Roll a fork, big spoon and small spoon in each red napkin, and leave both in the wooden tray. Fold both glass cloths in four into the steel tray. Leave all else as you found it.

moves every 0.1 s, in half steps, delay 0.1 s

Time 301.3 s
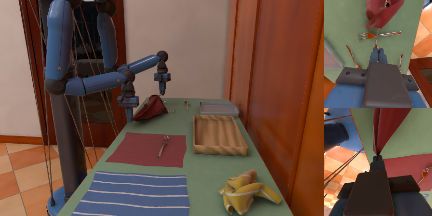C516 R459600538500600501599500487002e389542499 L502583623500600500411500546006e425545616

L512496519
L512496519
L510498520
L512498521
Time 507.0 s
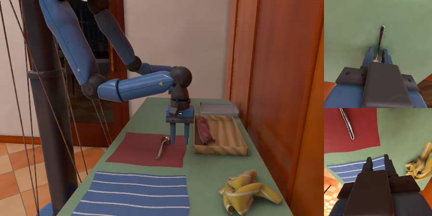C516 R516586444500600500599500488036e439538464 L524610646500600500401500511028e459533604

hold
L500500500500500500494
hold
L500498500500500500494
hold
L500500500500500500494
hold
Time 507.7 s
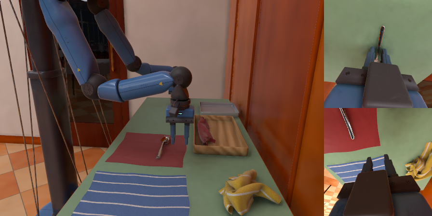C516 R516586444500600500599500488036e439538464 L524610646500600500401500511022e459532604

L500500500500500500494
hold
L499498502500500500494
hold
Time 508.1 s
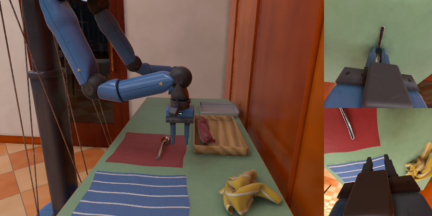C516 R516586444500600500599500488036e439538464 L524610646500600500401500511010e459532604

L500500500500500500497
hold
L498500499500500500497
hold
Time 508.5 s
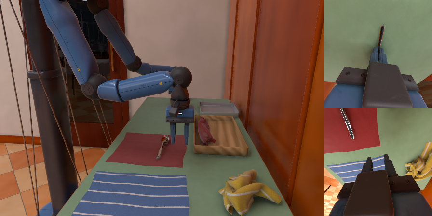C516 R516586444500600500599500488036e439538464 L524610646500600500401500511005e459532604

L500500500
L500500500500500500504
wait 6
L499486497
L500472494
L499464491
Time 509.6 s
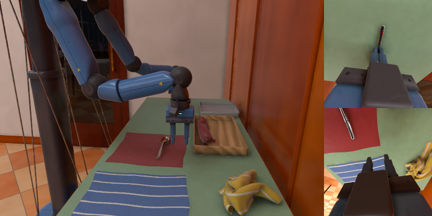C516 R516586444500600500599500488036e439538464 L524607646500600500401500511005e458533603

L497460490
L499464491
L500472489
L498484482
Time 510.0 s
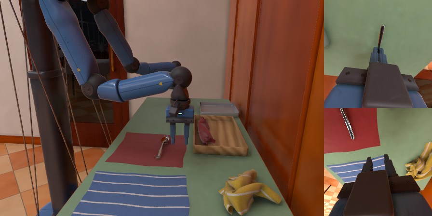C516 R516586444500600500599500488036e439538464 L524600644500600500401500511005e456534602

L495492477
L494494468
L495494460
L494494451
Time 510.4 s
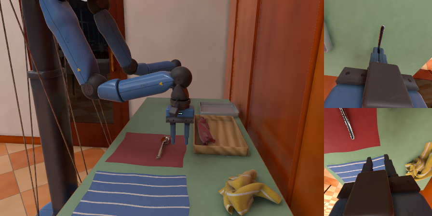C516 R516586444500600500599500488036e439538464 L523598638500600500401500511005e454536599

L492494444500502500500
L490496437
L491498429
L491496423498502499500
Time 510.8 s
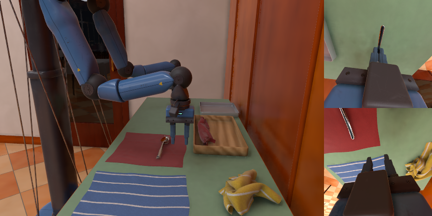C516 R516586444500600500599500488036e439538464 L521597622500600501401500511005e447540591

L489496418
L486496413500502500500
L487496409500502500500
L486496406498502499500
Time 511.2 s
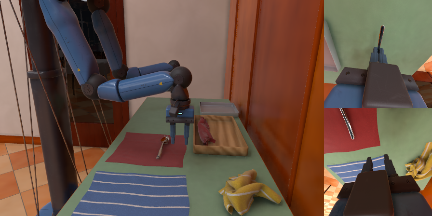C516 R516586444500600500599500488036e439538464 L518596603500600501401500513005e440542584

L486498402497504501500
L486498400
L485498397500502500500
L486496395498502499500
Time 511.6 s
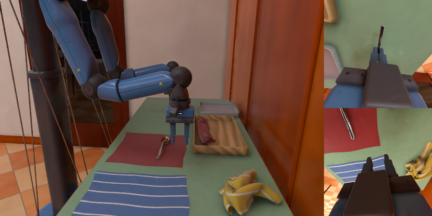C516 R516586444500600500599500488036e439538464 L515596581500600501401500515005e435544579

L484498395498502499500
L484498395
L486498394497502501500
L488496396497504501500
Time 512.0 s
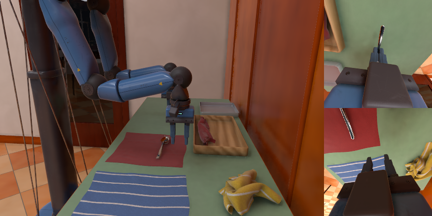C516 R516586444500600500599500488036e439538464 L512595560500600501401500516005e434544577

L487498398
L487498398500502500500
L486498400
L487498404498502499500
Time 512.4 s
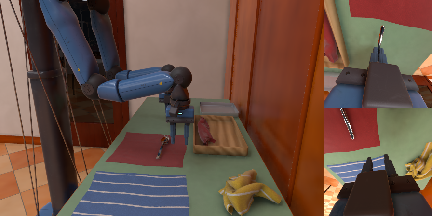C516 R516586444500600500599500488036e439538464 L509595537500600501402500518005e436543572

L487498409
L490498414497502501500
L490498418
L491498423500502500500
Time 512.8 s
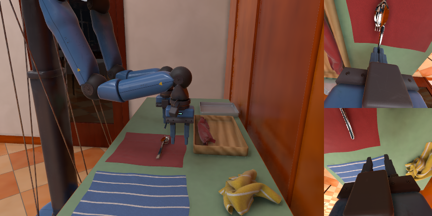C516 R516586444500600500599500488036e439538464 L506595517500600500402500519005e441541565

L489498428
L490498437
L492498444
L493498453
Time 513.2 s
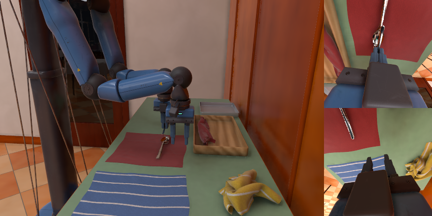C516 R516586444500600500599500488036e439538464 L504595502500600501402500520005e445538557

L493500459
L495504465498502499500
L495510471
L495516473
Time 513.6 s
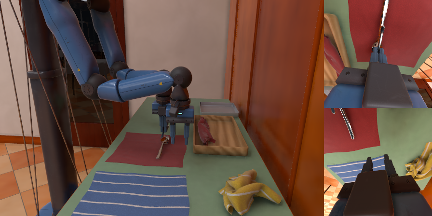C516 R516586444500600500599500488036e439538464 L502596492500600500402500521005e447536550

L495522477
L497524484
L498522489
L498520493
